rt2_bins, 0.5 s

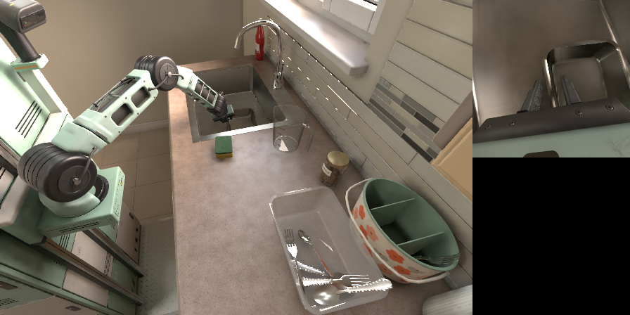R 722 418 795, 26 54 -80, 96 -10 24, 38. Camera 575 -562 1551, 13 67 -73, 97 -23 -4

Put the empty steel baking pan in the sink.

0 107 132 210 128 128 128 75
